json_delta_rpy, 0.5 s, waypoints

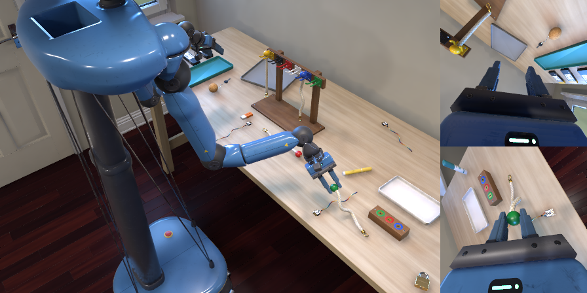R 466 -573 129, 17 -60 -78, -86 30 -42, 28. L 556 249 303, 67 5 -74, -41 86 -31, 55. Base. Camera -428 -1221 1288, 41 63 -66, 80 -60 -7

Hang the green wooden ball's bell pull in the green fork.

{"right": {"position": {"x": 11.5, "y": 5.3, "z": 132.1}, "rotation": {"roll": 17.6, "pitch": -25.3, "yaw": -16.7}, "grip": 0.22}, "left": {"position": {"x": 0.2, "y": 0.1, "z": -0.1}}, "base": {"forward": 0.0, "left": -0.1, "turn_left": 0.0}}
